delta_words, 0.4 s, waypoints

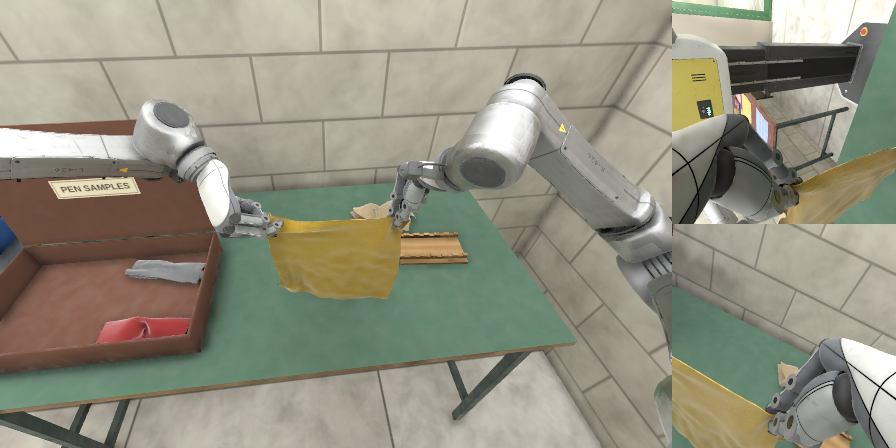R 116 375 416, -21 98 -2, -12 0 99, 0, tips 17 41 135, 27 51 135, 3 51 135, -11 47 60. L -114 378 388, 77 60 22, -12 -21 97, 0, tips 18 -45 134, 28 -54 135, 4 -46 133, -11 -47 60. Base. Camera 1510, 0 69 73, 100 0 0

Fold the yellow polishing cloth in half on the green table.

Rt503523491i496491496m502490494r500500500 L right 0t502482492i494512496m501505497r500500500 B500500500
